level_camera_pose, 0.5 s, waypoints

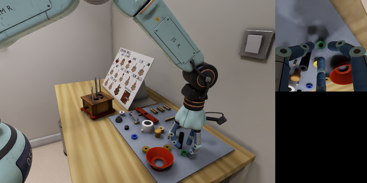R 173 379 444, -1 100 0, -68 0 -74, 31, tips 0 -24 146, 21 12 146, -20 12 146. Base. Camera 428, 1 39 92, 100 -3 0
R543595361499600500432500426031t500500500i500500500m500500500 B500500500

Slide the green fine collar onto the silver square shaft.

R543601361500600500432500426031
